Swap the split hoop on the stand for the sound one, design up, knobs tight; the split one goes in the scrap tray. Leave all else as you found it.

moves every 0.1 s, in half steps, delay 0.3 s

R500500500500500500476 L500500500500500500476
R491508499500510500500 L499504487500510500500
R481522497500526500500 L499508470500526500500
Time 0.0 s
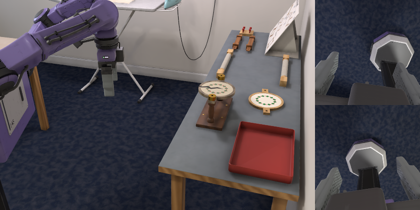C530 R462624489500600500501500400094e404584430 L439634602500600500501500400094e373615640

R469536496500540500500 L496516442500540500500
R463544494500548500500 L496524417500548500500
R458546494500550500500 L494530395500550500500
R458546494500552500500 L494536380500552500500
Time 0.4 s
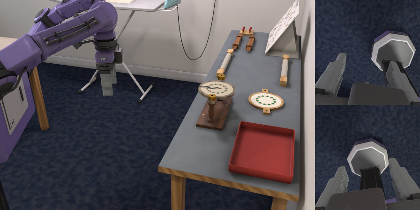C530 R460627489500600500490500401070e404585428 L439635599500600500490500400070e374614639

R458546494500552500500 L493538372500552500500e555476472
R458548494500552500500 L493540367498552499500e564476466
R458548494502550501500 L493540367498552499500e570476458
R457548495502550501500 L493540367497552501500e572472450
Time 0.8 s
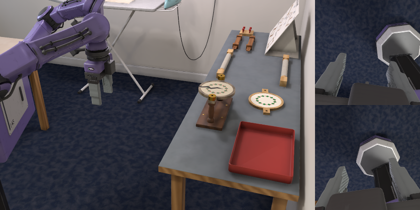C530 R453634488500600500462500407070e402586422 L438641581500600501462501407070e381610636

R457548495502552501500 L493540367497552501500e577476443
R458548494500552500500 L492538369497550501500e579478437
R458548494500552500500 L493536379498550499500e575486435
R458548494500550500500 L494532392498550499500e569492438
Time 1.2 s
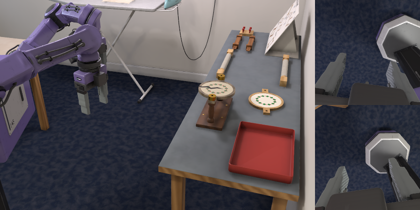C530 R447642487500600500437500422070e400588417 L437647559500600501437500422070e392606628

R457546495500550500500 L496526410498552499500e560500444
R460542495500552500500 L496520427497552501500e551506453
R469532496500570500500 L498514450497570501500e543518469
R482520498500600500500 L497508472497600501500e537534484
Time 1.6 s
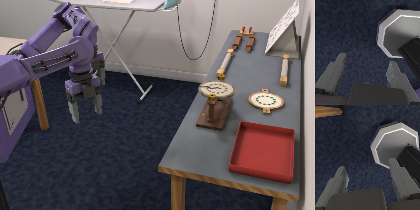C530 R440650486500600500418500443070e399589413 L436653541500600501418500443070e404604618

R493508500500626500500 L500504490500626500500e532546495
R499502502500642500500 L501502498500642500500e530554501
R499500502500648500500 L502500501500646500500
R500500500500650500500e485482512 L500500500500648500500e527556499
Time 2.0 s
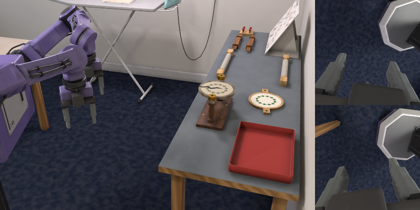C530 R436655485500600500401500489070e398589411 L436655534500600500401500489070e411608614

R500500500500650500500 L500500500500648500500
R500500500500648500500 L500500500500648500500e526558494
R500498500500648500500 L500500500500648500500
R500500500500648500500 L500500500500648500500e526560486
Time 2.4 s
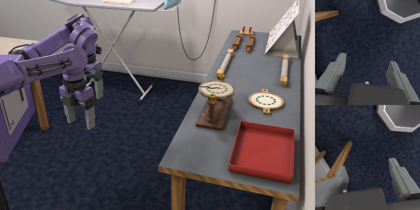C530 R436655485500600500425500566070e396587413 L436655534500600500425500566070e415617614

R500500500500648500500 L498500499500648500500
R500500500500648500500e491490506 L500500500500648500500
R500500500500648500500 L500500500500648500500e510526492
R500500500500650500500e495494504 L500500500500648500500e504510498
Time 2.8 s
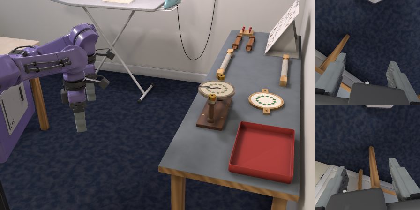C530 R436655486500600500498500600070e393584415 L436655535500600500499500600070e419626612

R500500500500650500500e500500500 L500500500500648500500e499498502
R498500499500650500500 L500500500500648500500e499500502
R498500499500648500500e501502498 L500500500500648500500e500504500
R500500500500648500500e500500500 L500500500500650500500e501508498
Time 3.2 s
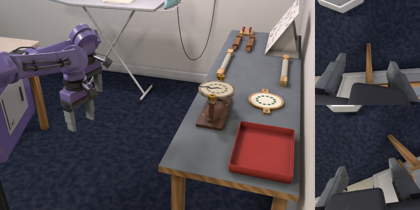C530 R436655486500600500573500568070e392583416 L436654534500600500573500568070e421630611

R500500500500648500500 L500500500499650502500
R500500500500648500500 L500500500500648500500
R500500500500620500500 L500500500500620500500
R499498502500574500500 L500500500500574500500
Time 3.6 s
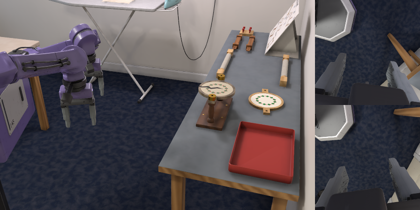C530 R436655485500600500600500491070e392583416 L436655535500600500600500491070e421631611

R500498500500532500500
hold
hold
R500500500
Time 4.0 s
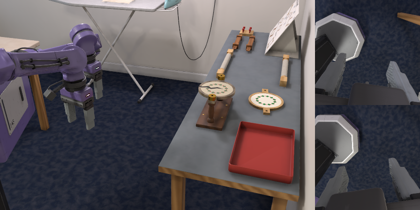C530 R436655486500600500581500442070e390581417 L436655535500600500581500442070e422636609

hold
B502500504
B506500511
L500500500 B511500520
B515500527
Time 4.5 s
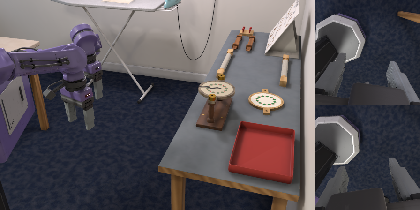C530 R436654486500600500581500442070e390581418 L436655535500600500581500442070e422636609

B519501535
R501500503 B523501542
L499500502 B527501549
B531501554
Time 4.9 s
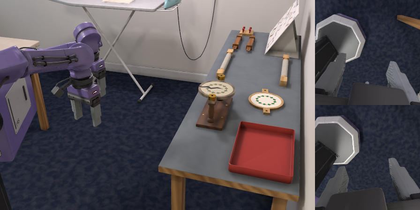C530 R443655492500600500585500447070e402581421 L439655541500600500585500447070e421635615

B534502561
B537502568
L501500503 B540503572
R501500503 B543503576
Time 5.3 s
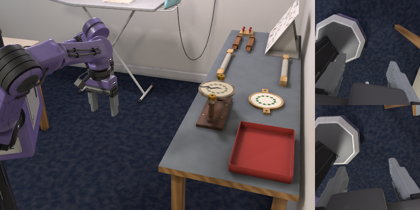C530 R456654508500600500592500460070e426581432 L446654556500600500592500460070e416635626

B545503581
B547504584
R499500502 L499500502 B548504587
B550504589
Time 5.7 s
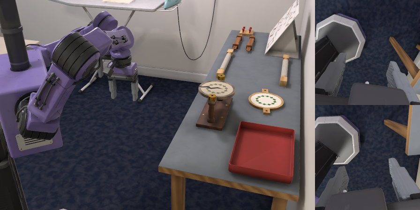C530 R471655534500600500598500480070e458581453 L451654578500600500598500480070e407635641

B550504589
B551505592
B551505592
B551505590
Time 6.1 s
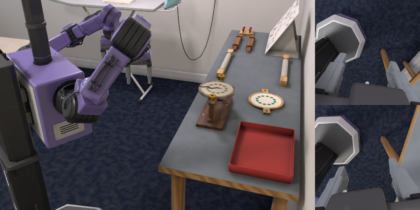C530 R481655567500600500600500505070e488581486 L450654605500600500600500505070e393635655

B550504587
B549504587
L498500499 B548504585
B546504583
